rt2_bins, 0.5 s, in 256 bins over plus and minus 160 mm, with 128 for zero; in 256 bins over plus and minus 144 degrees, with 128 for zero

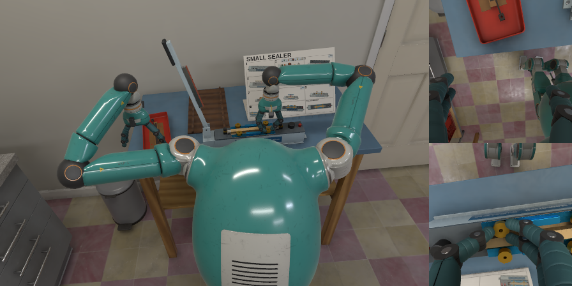R 376 -53 91, -1 1 -100, -8 100 1, 15, tips 0 -17 145, 12 15 146, -12 14 146. L 183 403 174, 0 0 -100, 0 -100 0, 126, tips 0 75 145, 12 -74 147, -12 -74 147. Base. Camera -548 11 826, 74 13 -66, 11 -99 -8

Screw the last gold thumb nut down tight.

0 127 129 128 127 128 71 255 128 128 128 128 128 128 128 128 128 128 128 128 128 128 128 0 128 128 128 128 128 128 128 128 128 128 128 128
